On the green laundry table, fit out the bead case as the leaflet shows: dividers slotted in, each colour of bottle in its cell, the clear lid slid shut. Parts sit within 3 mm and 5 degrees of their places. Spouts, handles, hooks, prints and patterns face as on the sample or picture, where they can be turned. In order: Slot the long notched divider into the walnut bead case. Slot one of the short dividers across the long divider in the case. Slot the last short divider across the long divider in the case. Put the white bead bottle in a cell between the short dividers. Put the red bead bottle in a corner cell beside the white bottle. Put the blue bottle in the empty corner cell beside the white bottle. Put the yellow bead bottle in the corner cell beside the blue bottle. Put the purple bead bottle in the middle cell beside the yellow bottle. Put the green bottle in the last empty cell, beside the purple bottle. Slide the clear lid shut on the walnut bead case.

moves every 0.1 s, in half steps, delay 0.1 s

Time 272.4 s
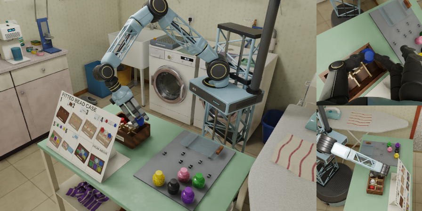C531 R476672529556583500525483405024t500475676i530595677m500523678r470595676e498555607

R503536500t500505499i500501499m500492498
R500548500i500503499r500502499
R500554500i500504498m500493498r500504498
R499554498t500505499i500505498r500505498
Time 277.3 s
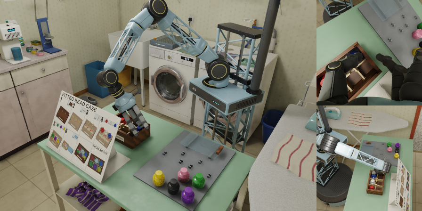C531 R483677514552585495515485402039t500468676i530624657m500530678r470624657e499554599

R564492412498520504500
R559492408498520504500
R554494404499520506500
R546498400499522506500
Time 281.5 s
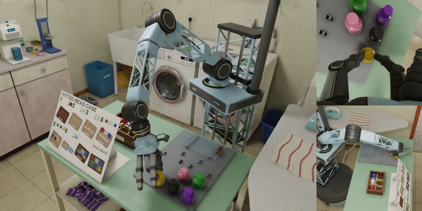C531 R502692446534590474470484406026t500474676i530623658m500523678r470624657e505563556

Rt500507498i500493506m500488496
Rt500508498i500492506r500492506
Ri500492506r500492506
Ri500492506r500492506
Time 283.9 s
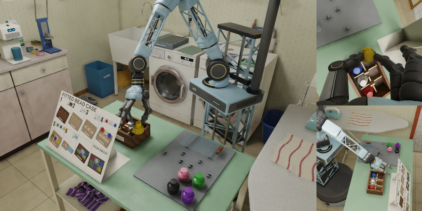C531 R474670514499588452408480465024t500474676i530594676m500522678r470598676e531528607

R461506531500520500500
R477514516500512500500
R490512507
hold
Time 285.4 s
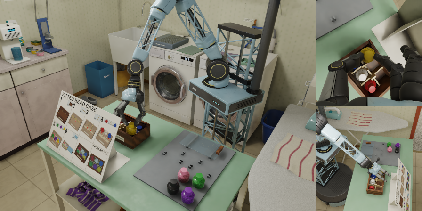C531 R469681518494588452405480475025t500474676i530596675m500522678r470596676e522533608

R500544500i500505498r500505497
R501534502i500505498r500505497
R500522500i500504498r500504498
R500516500m500495499r500503498
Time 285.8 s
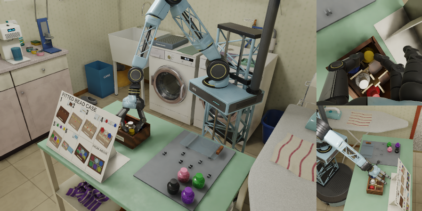C531 R469690518494588452405480475025t500474676i530602673m500522678r470602673e515538608

hold
Ri500502499r500502499
R501498502
hold
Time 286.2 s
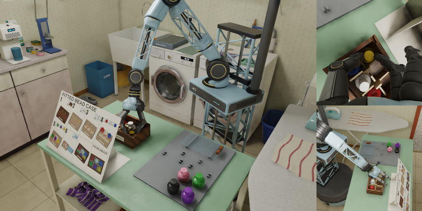C531 R469691518494588452405480475026t500474676i530604672m500523679r470605671e515539608

R500500500t500503499m500496499
R498502501t500501500m500499500
Rt500499500i500499500m500501500
R498502501
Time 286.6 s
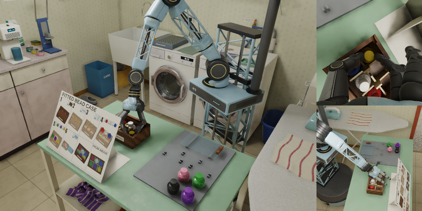C531 R468691518494588452405480475027t500474676i530605671m500523679r470605671e514539608

Rt500499500m500501500
Rt500498500m500501500
R500500500m500502500
R500496503
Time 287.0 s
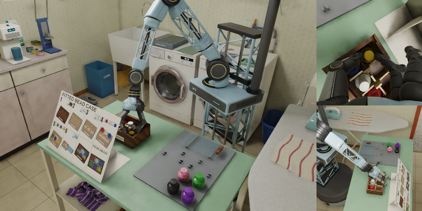C531 R468691518494588452405480475029t500472676i530604671m500524679r470605671e514539608

R500492503m500502500
R499484506t500501500
R497476510i500509495m500501500r500508495
R496462515i500512492r500513491
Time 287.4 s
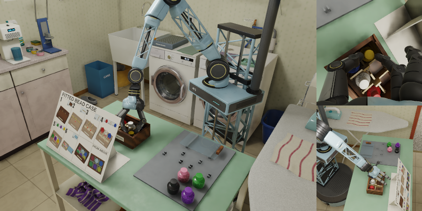C531 R468688519494588452405480475031t500472676i530606671m500526679r470607670e517537609

R497454517i500514491m500500499r500515490
R498458511i500512491r500512491
R498470504i500509493r500507494
R497484500r500504497
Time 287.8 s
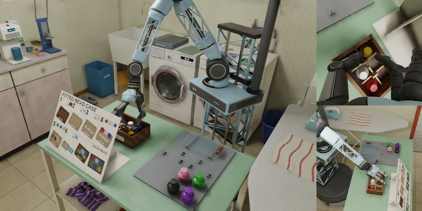C531 R467680522494588452405479475030t500472676i530621660m500526678r470622659e523532611

Ri500503497
hold
hold
Ri500501499
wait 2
R509500491500502500500t500496500m500503500
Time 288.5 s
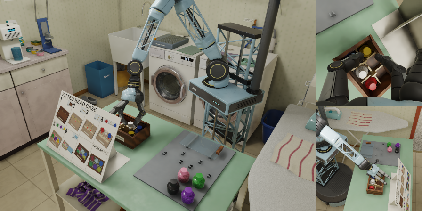C531 R467679521494588452405480475030t500472676i530624657m500526678r470624657e524532611

R516500478500506500500t500495500m500504500
R531500458502510499500t500496500
R542498442502514499500
R553498430503516500500e529484437
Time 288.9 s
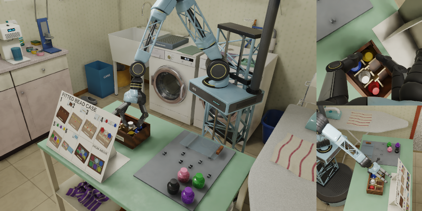C531 R473679514492588453404481481038t500468676i530624657m500530678r470624657e527530604

R555498429503518500500e530486436
R550498432502516499500e530488436
R546498440502514499500e531490441
R542498445500512500500e533492444
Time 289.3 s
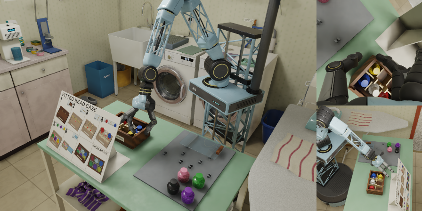C531 R483679500487589456402482492038t500468676i530624657m500530678r470624657e533528591

R539498448500512500500e536492444
R536498451502512499500e536494447
R533498454502512499500e536494447
R533500457500510500500e537496449
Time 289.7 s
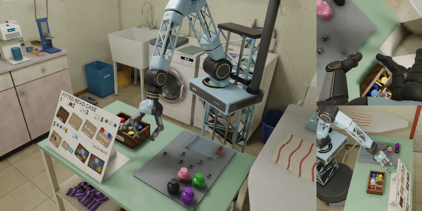C531 R490679489484589458402482501039t500468676i530624657m500530678r470624657e540526579

R533500457500510500500e540496449
R533498457502510499500e541498451
R532498455503510500500e544498451
R533498457501510502500e544500451
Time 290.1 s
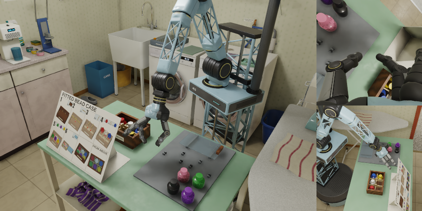C531 R497679480481590461402483508039t500468676i530624657m500530678r470624657e548526569

R534500455500512500500e545500453
R534498455502512499500e545502453
R535500453502512499500e545504453
R535498453500512500500e544506456
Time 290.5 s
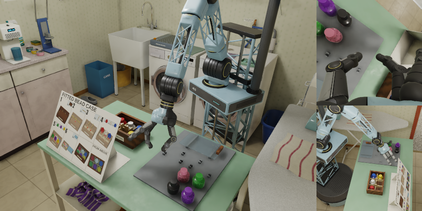C531 R504679470478590463403483516039t500468676i530624657m500530678r470624657e556526559

R536500451502512499500e544508456
R540500446502512499500e545510453
R544500438502514499500e546512452
R550498432502516499500e545516450
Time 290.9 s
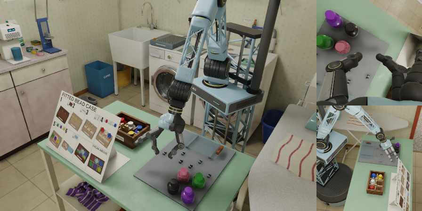C531 R512679459476591466405484525039t500468676i530624657m500530678r470624657e565529550

R558498423503518500500e544520448
R564500414503520500500e547526442
R568500409502522499500e553530437
R564502412502522499500e554534439
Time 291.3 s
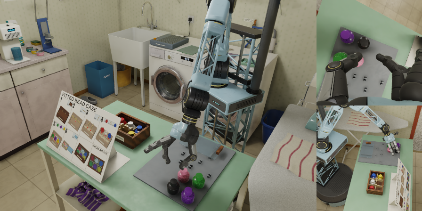C531 R524679442472592472409484538039t500468676i530624657m500530678r470624657e575534538

R559504421502520499500
R548508436502516499500
R531512458
R515514479500504500500
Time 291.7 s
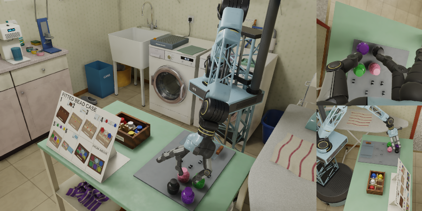C531 R534681428469592477414484548039t500468676i530624657m500530678r470624657e582540528

R504508492
R502504499
hold
hold
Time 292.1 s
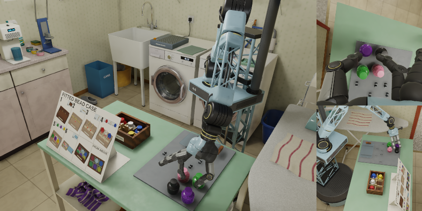C531 R534682427469592477414483549039t500468676i530624657m500530678r470624657e583541526

hold
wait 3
R498508497
R495518494
R493534490
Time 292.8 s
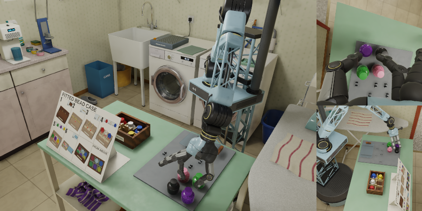C531 R534684426469592477414484549039t500468676i530624657m500530678r470624657e583543525

R492540489498502501500
R493538490
R496526491
hold
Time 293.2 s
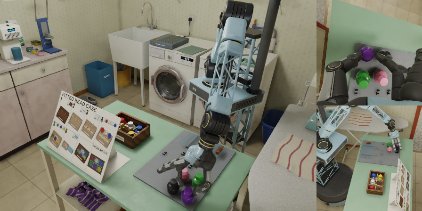C531 R533691424468592477415483550039t500468676i530624657m500530678r470624657e583547520

R499502498
hold
R500500500
Rt500502500m500499500
R504500499t500506500m500495500
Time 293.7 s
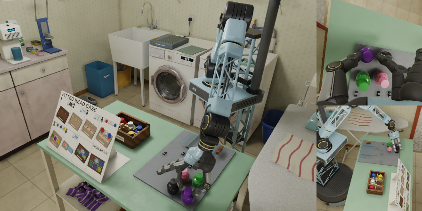C531 R532692424468592477415483550039t500468676i530624657m500530678r470624657e583548520

R506502498t500509500m500492500
R504502499t500505500m500495500
Rt500505500m500495500
Rt500502499m500497499
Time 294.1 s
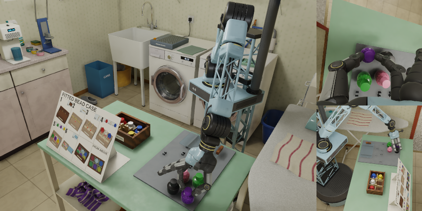C531 R533692424468592476415483550027t500474676i530624657m500525678r470624657e584548519

Rt500504498i500497503m500493497r500497502
Rt500507497i500493506m500488496r500493506
Ri500493506r500493506
Rt500507498i500492506r500492506
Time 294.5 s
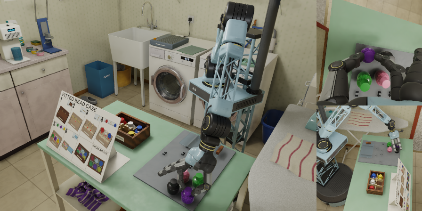C531 R533692424468592476415483550025t500475675i530619662m500523677r470619662e584548519

Ri500492506r500492506
Ri500492506r500492506
Ri500492505r500492505
Ri500492505r500492505
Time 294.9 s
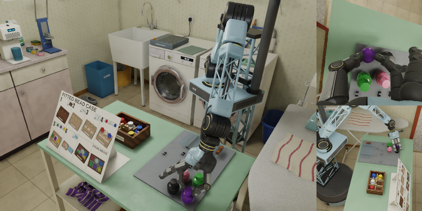C531 R533692424468592476415483550025t500475676i530610668m500523678r470610669e584548519

Ri500492505r500493504
Ri500492505r500492504
R500496500i500492504
R500486500r500494503
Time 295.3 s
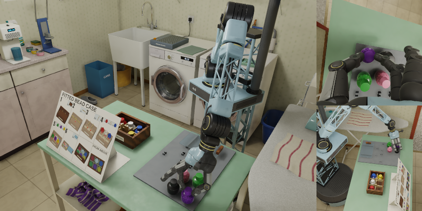C531 R533692424468592476415483550025t500475676i530600674m500523677r470600674e584548519

R498472501i500496502r500494503
R500444503t500508498i500496501
R496422508
R480412527500504500500
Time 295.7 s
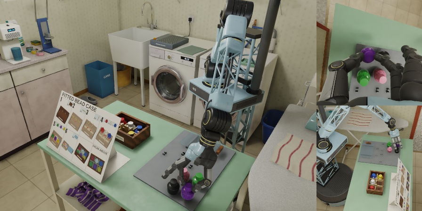C531 R533682424468592476415483550025t500475676i530594676m500523678r470595676e583543525

R462422550502508499500e482452560
R444448570502514499500e478458555
R434476582500516500500
R430494590500516500500
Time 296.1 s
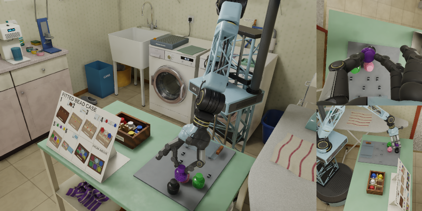C531 R523670437467592479419484557025t500475676i530594676m500523678r470595676e580534536

R428498591500516500500
R428498591502518499500
R428498589502518499500
R430498590501516502500
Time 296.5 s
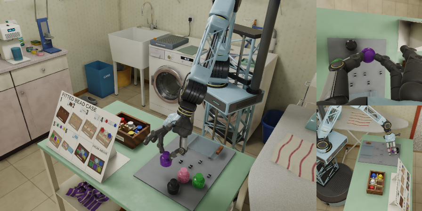C531 R508670457465592483427484566025t500475676i530594676m500523678r470595676e577529544

R430498590501516502500
R431498589500516500500
R428498589502518499500e475488533
R428496591501518502500e473490532
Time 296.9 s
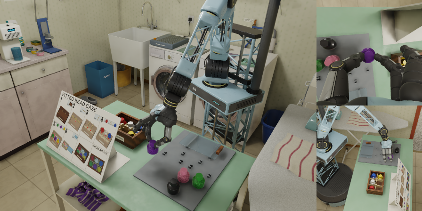C531 R494670476463592487435484574025t500475676i530594676m500523678r470595677e573526551

R430496590501516502500e477490529
R431496589500516500500
R430498590502518499500
R427498590501518502500
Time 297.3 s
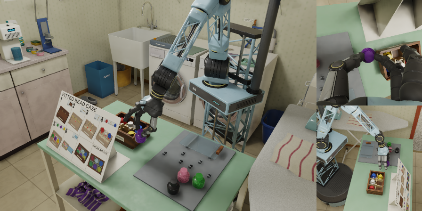C531 R479669495462592492444484581025t500475676i530594676m500523678r470595677e567525557

R428498589501516502500
R430498590500516500500
R430498590500516500500
R435500581501516502500
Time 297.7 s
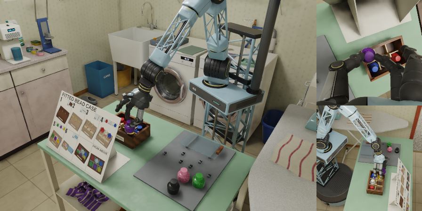C531 R465669514461592496454484587025t500475676i530594676m500523678r470595677e561524562

R444504570501514502500
R462510547
R478514528500504500500
R493510510
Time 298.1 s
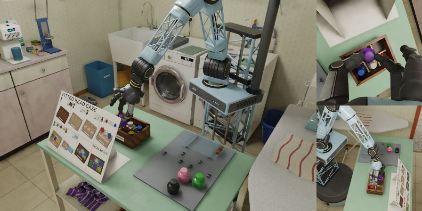C531 R456671525461592499460484590025t500475676i530594676m500523678r470595677e557525563

hold
hold
hold
hold
hold
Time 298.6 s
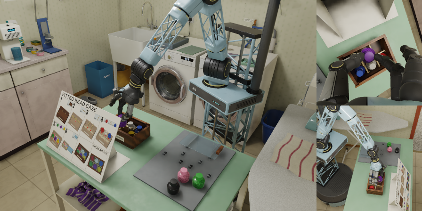C531 R456672525461592499460484590025t500475676i530594676m500523678r470595677e556525562

hold
R500508500t500506498m500491498
R502520499502498499500t500505498m500492498
R502536499i500501500m500493498r500501499
R500548500500498500500t500504499i500503499m500494498r500502499
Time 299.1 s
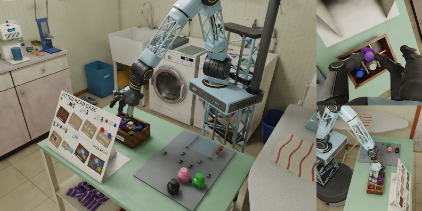C531 R456676525461592500459483590025t500475676i530594676m500523678r470595676e555527560

R500554500i500505498r500504498
R500554500i500505498r500505498
R501544502i500505498m500495498r500505497
R501534502i500504498r500505497
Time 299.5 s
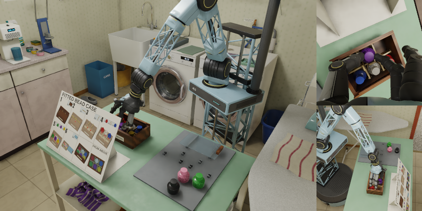C531 R456687525461592499459483590026t500474676i530600674m500523678r470599674e550532553

R500522500i500504498r500504498
R500516500t500504499m500495499r500504498
R500508500
Ri500502499r500502499
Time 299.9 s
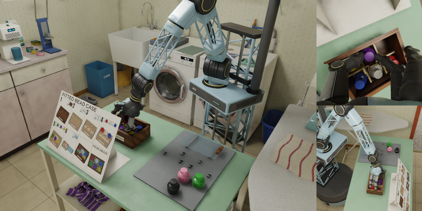C531 R456691525461592499459483590026t500475676i530603672m500524678r470604672e548534551

hold
hold
R500502500t500503499m500496499
R498504501t500501500m500499500
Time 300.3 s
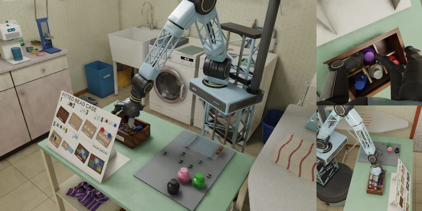C531 R456691525461592499459483590026t500475676i530605671m500524678r470605671e548534551

R498504501t500499500i500499500m500501500r500499500
hold
Rt500499500m500501500
Rt500498500
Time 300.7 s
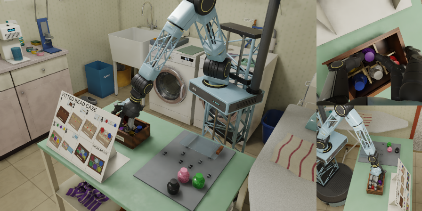C531 R456691525461592499459483590029t500474676i530603672m500526678r470604671e548534550

R503496500i500501500m500501500
R504492502
R507484503
R508476504i500506496r500507496e512484523
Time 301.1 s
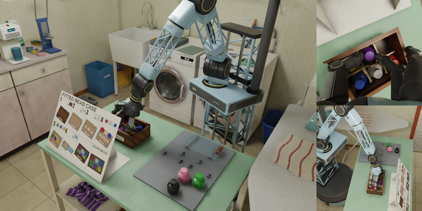C531 R457690526461592499459483590031t500472676i530605671m500527679r470604671e549533552

R512462506i500513491m500499500r500513492
R514454509i500515489r500515490
R512458506i500512491r500512491
R504470502i500508494r500508493
